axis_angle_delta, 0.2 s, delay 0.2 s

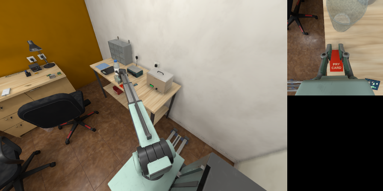R 904 -396 39, 47 0 -88, 0 -100 0, 21. Camera 10 111 806, 48 -51 -72, -73 -68 0

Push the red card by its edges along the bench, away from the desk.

position: 0.6 -0.1 -1.0; rotation: 0.01 0.01 1.00 0.5
